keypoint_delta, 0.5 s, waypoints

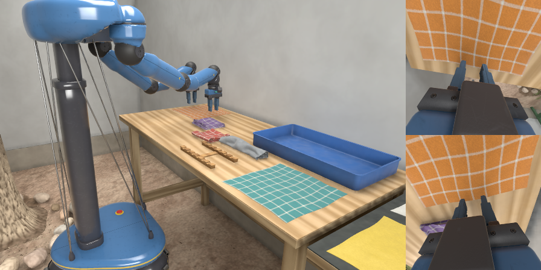R 69 431 1749, 2 100 2, 84 -3 54, 34. L -69 433 1958, 3 100 2, -84 4 -54, 34. Base. Camera 478, 0 32 95, 100 -1 0

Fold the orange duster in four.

R498533507492498494492502494 L501531505494498493494501493 B500500500
